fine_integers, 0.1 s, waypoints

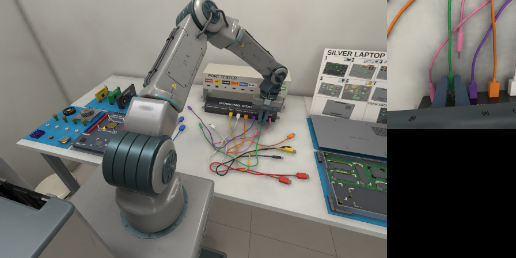R 581 -255 24, 0 0 -100, 0 100 0, 9. Base. Camera -144 -176 550, 73 24 -64, 29 -96 -3
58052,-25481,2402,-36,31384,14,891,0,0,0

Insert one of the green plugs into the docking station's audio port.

58379,-25496,2424,-41,31375,8,0,9,0,3
